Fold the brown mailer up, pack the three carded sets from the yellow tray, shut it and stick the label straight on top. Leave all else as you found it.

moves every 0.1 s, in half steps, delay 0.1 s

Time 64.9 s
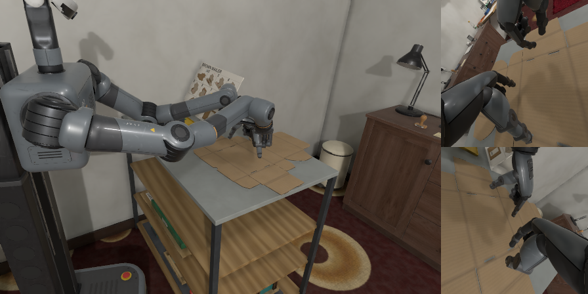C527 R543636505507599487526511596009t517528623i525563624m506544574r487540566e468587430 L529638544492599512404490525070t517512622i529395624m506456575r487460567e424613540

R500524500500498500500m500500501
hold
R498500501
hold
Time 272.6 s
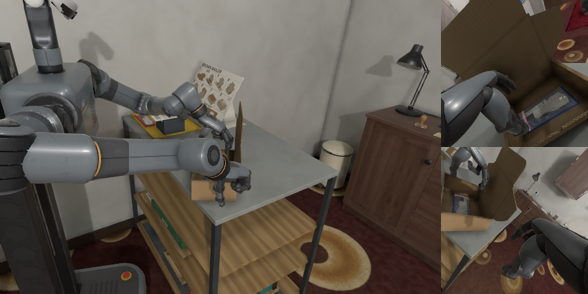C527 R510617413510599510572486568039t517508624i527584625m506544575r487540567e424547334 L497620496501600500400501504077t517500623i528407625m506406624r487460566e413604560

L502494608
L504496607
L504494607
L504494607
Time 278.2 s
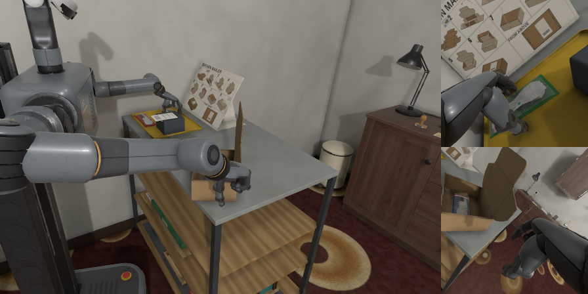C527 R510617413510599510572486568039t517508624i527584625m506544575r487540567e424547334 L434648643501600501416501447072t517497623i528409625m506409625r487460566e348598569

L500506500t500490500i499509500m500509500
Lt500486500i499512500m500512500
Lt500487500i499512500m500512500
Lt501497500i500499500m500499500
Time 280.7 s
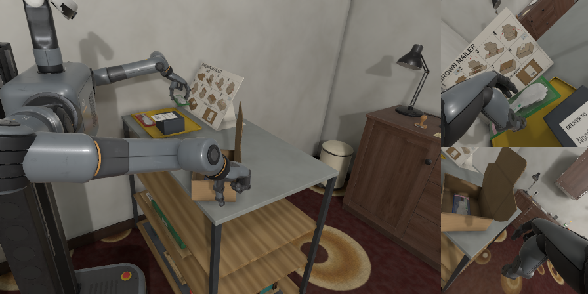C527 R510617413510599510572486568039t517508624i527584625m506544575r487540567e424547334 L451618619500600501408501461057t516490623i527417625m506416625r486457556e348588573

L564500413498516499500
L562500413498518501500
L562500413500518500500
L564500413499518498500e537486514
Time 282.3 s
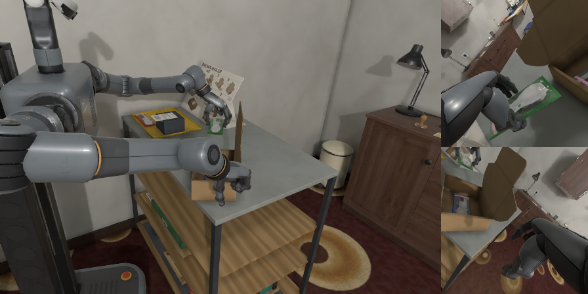C527 R510617413510599510572486568039t517508624i527584625m506544575r487540567e424547335 L498618537501600500400501504057t516490623i527417625m506416625r486457556e393594574

L498504392
L498506392
L498506392
L496504393
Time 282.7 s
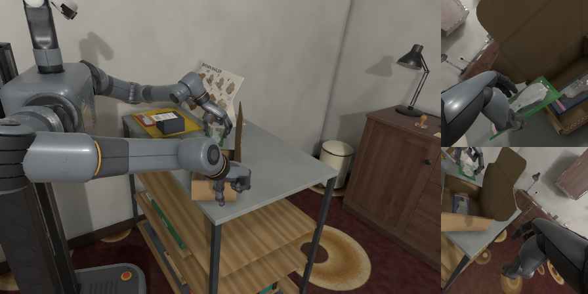C527 R510617413510599510572486568039t517508624i527584625m506544575r487540567e424547335 L498619513501600500400501504057t516490623i527417625m506416625r486457556e404600568

L495504391
L497506390
L498506392
L498504401
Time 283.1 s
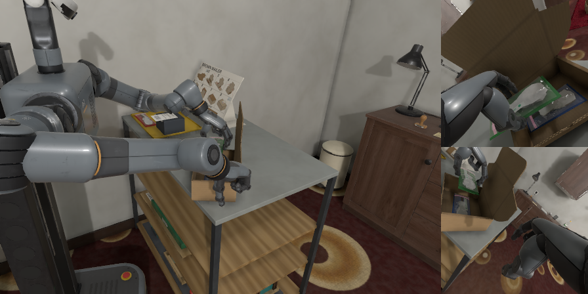C527 R510617413510599510572486568039t517508624i527584625m506544575r487540567e424547335 L497620489501600500400501504057t516490623i527417625m506416625r486457556e417604557

L499502438
hold
L499500502
hold
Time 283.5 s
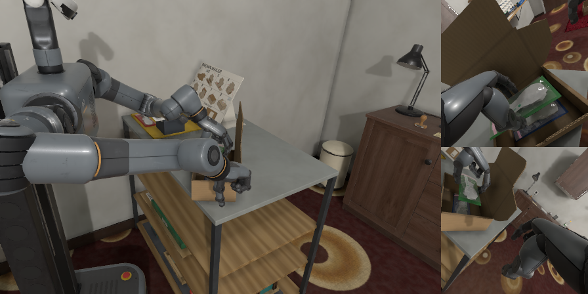C527 R510617413510599510572486568039t517508624i527584625m506544575r487540567e424547335 L497621481501600500400501504057t516490623i527417625m506416625r486457556e421605552

hold
hold
L502532499e491504505
L502562499500498500500e482514503
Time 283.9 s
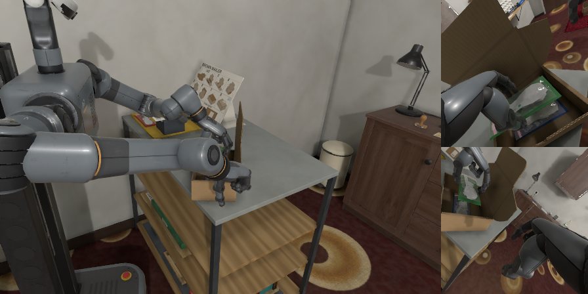C527 R510617413510599510572486568039t517508624i527584625m506544575r487540567e424547335 L497623481501600500400501504057t516490623i527417625m506416625r486457556e421606552

L500574500e479522500
L500570500500498500500
L500558500
L500542500
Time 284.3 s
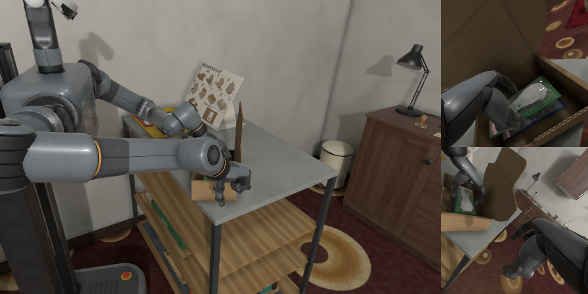C527 R510617413510599510572486568039t517508624i527584625m506544575r487540567e424547335 L498638481501600500400501502057t516490623i527417625m506416625r486457556e417610552

L498534501
L498528501t500493500i500504500m500503500
L500516500t500498500i500501500m500501500
Lt500501500i500499500m500499500
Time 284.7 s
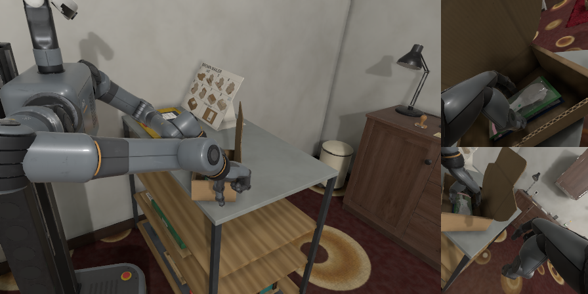C527 R510617413510599510572486568039t517508624i527584625m506544575r487540567e424547335 L498644481501600500400501502057t516490623i527417625m506416625r486457556e415612552

Lt500501500
Lt500501500i500498500m500498500
Lt500502500i500497500m500497500
Lt500506500i501494500m500494500r500501502
Lt501508500i501493500m500493500r500501505
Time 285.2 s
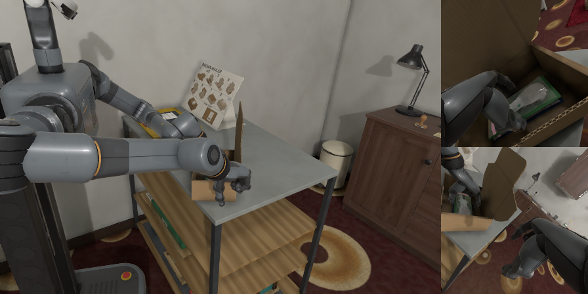C527 R510617413510599510572486568039t517508624i527584625m506544575r487540567e424547335 L498644481501600500400501502063t516493623i527414625m506413625r486457556e415612552

Lt501506500r500502506
Lr500502506
Lr500501505
hold
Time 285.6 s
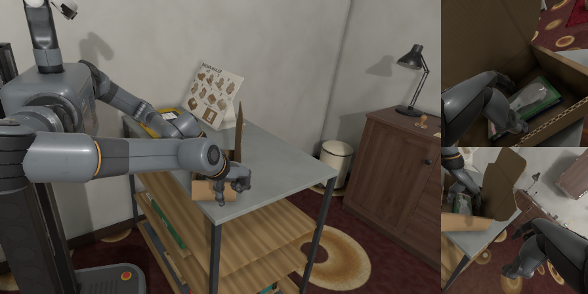C527 R510617413510599510572486568039t517508624i527584625m506544575r487540567e424547335 L498644481501600500400501502076t517500623i528408625m506407625r487460564e415612552

Lr500500502
hold
Lr500500501
L500494500
L498468501
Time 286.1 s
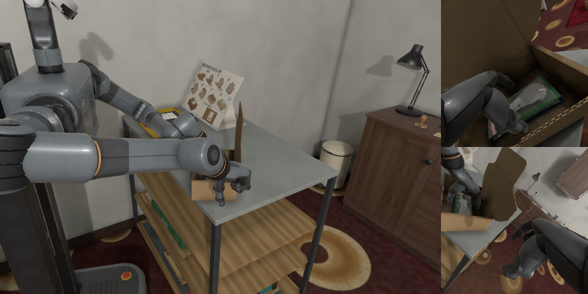C527 R510617413510599510572486568039t517508624i527584625m506544575r487540567e424547335 L498644481501600500400501502076t517500623i528408625m506407625r487460567e415612552

L499440504
L499416511e520470511
L499406519e521464515
L499424534
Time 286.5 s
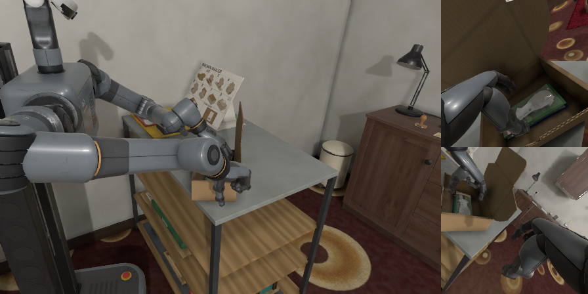C527 R510617413510599510572486568039t517508624i527584625m506544575r487540567e424547334 L497627484501600500400501502076t517500623i528408625m506407625r487460567e418606554

L499452554
L501474581
L500488602
L501494610
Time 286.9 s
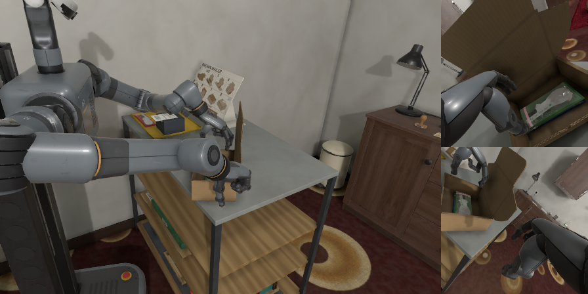C527 R510617413510599510572486568039t517508624i527584625m506544575r487540567e424547335 L497620500501600500400501503076t517500623i528408625m506407625r487460567e411602563

L501494610
L501496610
L501496610e444470537
L501494610e449468532
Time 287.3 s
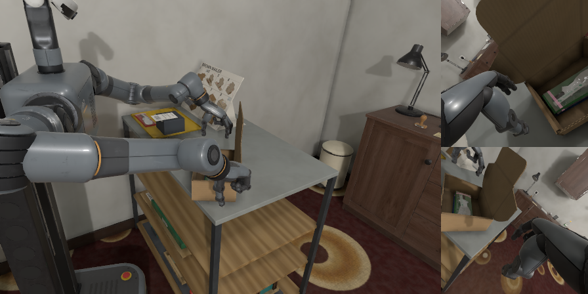C527 R510617413510599510572486568039t517508624i527584625m506544575r487540567e424547335 L497619525501600500400501503076t517500623i528408625m506407625r487460567e398597572

L500494608e453470526
L492494609
L481494607502498499500t500497500i500502500m500502500
L462494598502492499500t500495501i500501500
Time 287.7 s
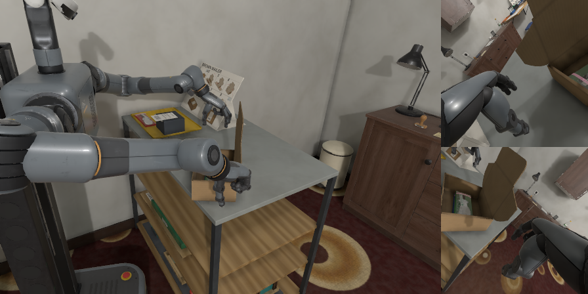C527 R510617413510599510572486568039t517508624i527584625m506544575r487540567e424547335 L496617549501600500400501502075t517500623i528408625m506407625r487460567e386590577

L442496588500486500500t500498500
L424496576500482500500
L415496566501482502500
L412496563501482502500e408486491
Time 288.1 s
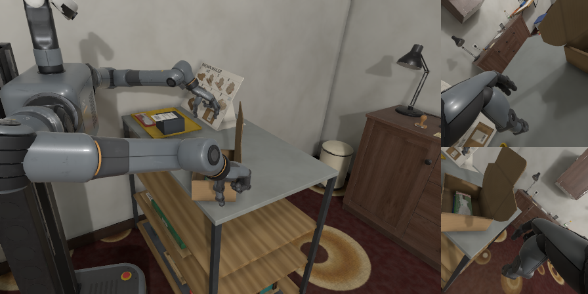C527 R510617413510599510572486568039t517508624i527584625m506544575r487540567e424547335 L480617567501600500401501490072t517497623i528409625m506409625r487460567e367583579

L411496561501482502500
L412498563501482502500
L412498563501482502500
L410496564501482502500
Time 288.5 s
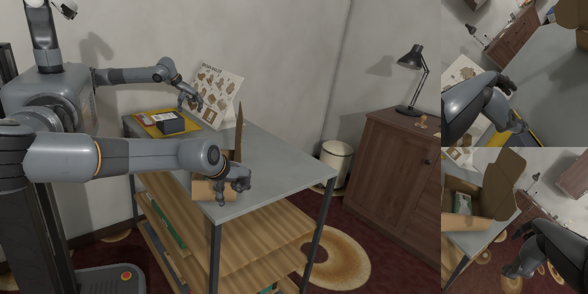C527 R510617413510599510572486568039t517508624i527584625m506544575r487540567e424547335 L461616580501600500403501477072t517498623i528409625m506409625r487460567e348587573

L408496564501482502500
L410498564501480502500
L411498565501480502500
L411500565501482502500
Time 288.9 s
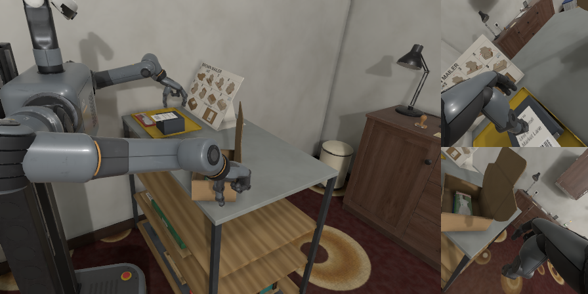C527 R510617413510599510572486568039t517508624i527584625m506544575r487540567e424547335 L441615595501600500407501463072t517498623i528409625m506409625r487460567e334593564

L410506564501482502500
L413510560500484500500
L417514559500486500500e465506464
L419520559501486502500
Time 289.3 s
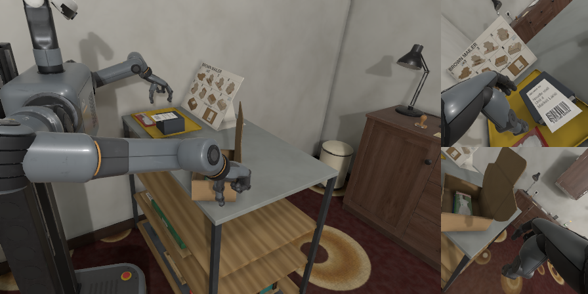C527 R510617413510599510572486568039t517508624i527584625m506544575r487540567e424547335 L422617608501600501412502452072t517498623i528409625m506409625r487460567e325596555

L422522556501488502500
L422524556500488500500
L428524552500488500500
L455516532
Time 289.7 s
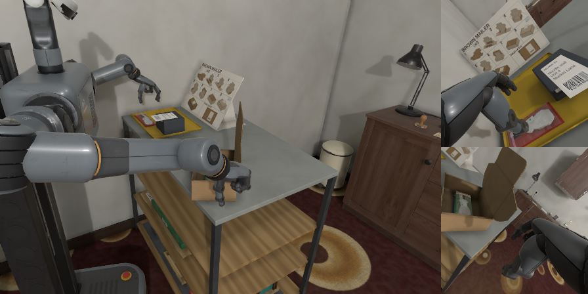C527 R510617413510599510572486568039t517508624i527584625m506544575r487540567e424547335 L405622620501600500417501444072t517498623i528409625m506409625r487460567e320598549

L486506510501498502500
L500500500
hold
hold
